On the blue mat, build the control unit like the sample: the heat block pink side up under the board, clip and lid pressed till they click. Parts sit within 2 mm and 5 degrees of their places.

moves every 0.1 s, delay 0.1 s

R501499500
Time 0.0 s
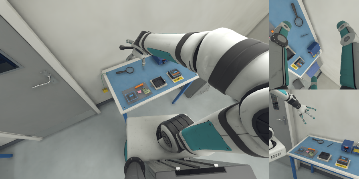C561 R509618378496573568581463545158t500410647i585472647m553573647r447573647l415472647e550529251

Ri502499499l498499499
Ri510497495l490497495
Ri519494489l481494489
R502500499i518494489l482494489
Ri516495489l484495489
Ri512496490l488496490
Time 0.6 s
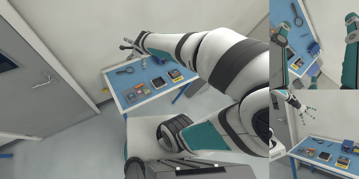C561 R509618378496573568581463545158t500410647i604466636m553573647r447573647l396466636e550529251

Rl493498494
Rl495499496
hold
R502506498498501500500t500504500i501500500m498497500r502497500
R503518495494503501500t500507500m496494500r504494500
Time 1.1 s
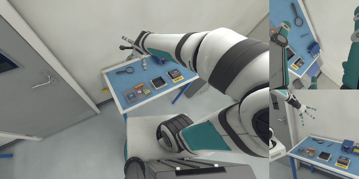C561 R509619377496574567581463545158t500411647i613463629m552572647r448572647l387464629e550528252

R503525493492506502500t500510500m494492500r506492500
R503526493491508504500t500510500m494492500r506492500
R502524494491510506500t500509500m494492500r506492500
R503521495491511506500t500507500m494491500r506491500
R503519495492511507500t500505500m494491500r506491500
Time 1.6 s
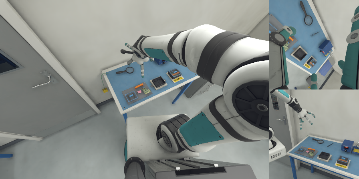C561 R510633374500584554590477536132t500426647i613463629m543560647r457560647l387464629e546528260

R503518495493511507500t500505500m493491500r506491500
R503518495493511507500t500506500m493491500r507491500
R502517496494512508500t500507500m493491500r507491500
R502516496494512508500t500508500m493491500r507491500
R503516496494512508500t500508500m493491500r507491500
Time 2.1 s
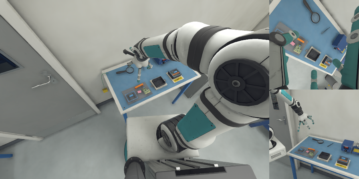C561 R510643371498590544598494517104t500435647i613463629m534546647r466546647l387464629e544528267

R503516496495512508500t500508500m493491500r507491500
R502516496496512507500t500508500m493490500r507491500
R502515496497512507500t500508500m493490500r507490500
R503516496497512508500t500509500m493490500r507490500
R503516496497512508500t500510500m493490500r507490500
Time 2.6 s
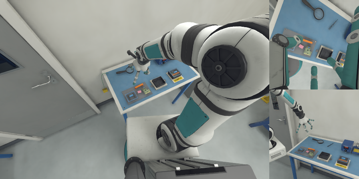C561 R511652369494593537599509493073t500447647i613463629m524533647r476533647l387464629e542529272

R502516497497513507500t500511500m493490500r507490500
R502516497497513507500t500512499m493490499r507490499
R503516496498513507500t500512499m496495499r504495499
R503516496498513507500t500512500m496495500r504495500
R502517495498513507500t500511500m498497500
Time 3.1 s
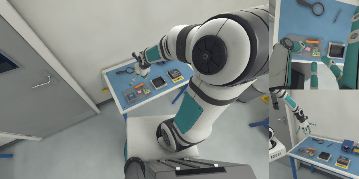C561 R512662368491594534592521468043t500465646i613463629m516522647r484522647l387464629e540530279

R502518496499514507500t500511500r502497500
R502518496499514506500t500504498m497496498r503496498l501500501
R502519495498513505500t500510495i497501502m493491495r507490495l505501504
R502520496498513505500t500501500i500500499m500501500r499500500l500499500
R502521496499514506500t500503499i500500499m499498499r501498499l501500500
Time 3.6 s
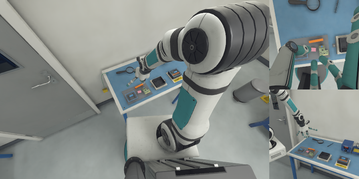C561 R512673366489594534578529444022t500478644i610464631m510515644r490514644l390464631e538533286

R502522496499514506500t500508497i497501503m497495497r504495497l503501503
R502522496498514505500t500498502i502499499m502503502r498503502l499500499
R502522496497514504500t500497502i501500499m502502501r499502501
R502522496496514504500t500495504i502499498m504506503r496506503
R502522497495514504500
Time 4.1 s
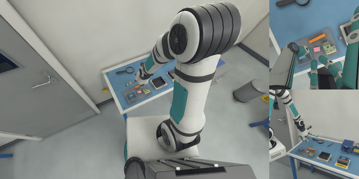C561 R513686364490594532557532424028t500476646i611464631m512517646r488517646l388464630e534537297

R502521497494513503500
R502521497492512502500
R501521498491511502500i504499497
R501521499490511502500
R502522499490510501500i502499498
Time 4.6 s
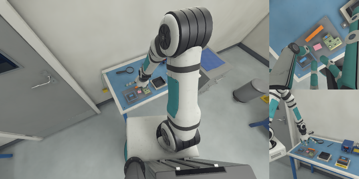C561 R513698363492598519536520409030t500477647i612464630m514519646r487519646l387463629e531545309

R502523499490508501500
R501521499492505501500
R501517499495502500500
R501510498
hold
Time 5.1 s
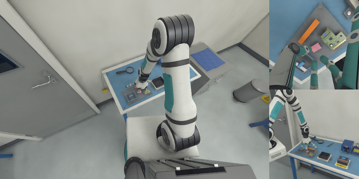C561 R513709362492599507528509404030t500476647i613463629m514519646r487519646l387463629e530553318

R501499499500500500500
hold
hold
R500505499499500499500
R500515498497500499500
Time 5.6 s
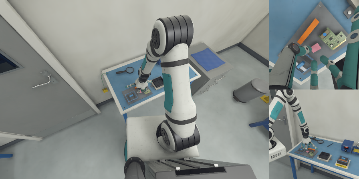C561 R513710362493600506528508404030t500476647i613463629m514519646r487519646l387463629e529554319

R500520498496500499500
R501520499496500499500
R501517500
R501512499499500500500
R501507499
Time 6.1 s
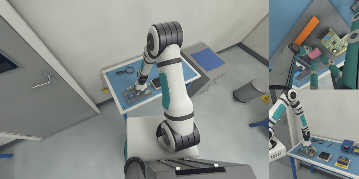C561 R513720362495600500528502404030t500476647i613463629m514519646r487519646l387463629e527562326

R501505499
hold
hold
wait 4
R502499499
hold
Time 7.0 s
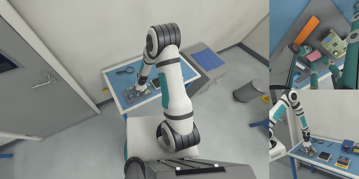C561 R513721362495600500528502404030t500476647i613463629m514519646r487519646l387463629e527563327

R501498499
hold
hold
Rt500503499m499499500r501499500
Rt500506499m498497500r503496500
R501499499t500505500
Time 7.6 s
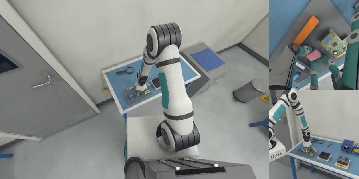C561 R513721361495600500528502404029t500478647i613463629m513519646r487518647l387463629e527563327

Rt500504500m498496500r503496500
Rt500501499m500499499r501498499
Rt500505497i498501502m498497498r502496497l503501503
Ri495502505m498497498l506502505
Rt500506497i493503506m498496498r502495498
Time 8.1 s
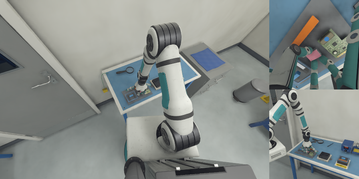C561 R513721361494600500528502404024t500480646i611464631m512517646r489516646l390464631e527563327

Ri493502506l506502505
Ri494502505l506502505
Ri494502505r501496498l506502505
Ri496501503l506502504
Ri498501501l506502504
